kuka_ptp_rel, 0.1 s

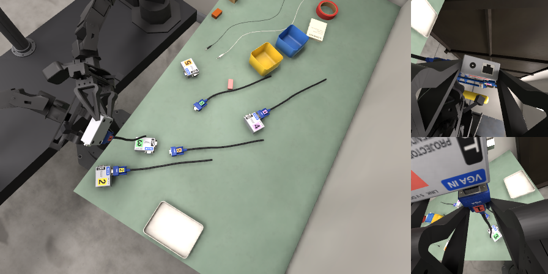R joints 59 4 94 -55 40 -91, 421 -80 316, 81 33 -48, 18 -93 -33, 30. L joints 63 20 65 -46 31 -54, 419 -60 396, 74 -61 -28, 7 -34 94, 49. Camera 732 -132 992, -16 30 -94, 78 63 7

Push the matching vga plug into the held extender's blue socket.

R: PTP_REL {A1 0.00, A2 0.00, A3 0.00, A4 -0.28, A5 0.00, A6 0.02}
R: GRIP(20.1)
L: PTP_REL {A1 -0.02, A2 0.00, A3 -0.01, A4 0.01, A5 0.01, A6 0.07}
L: GRIP(39.3)
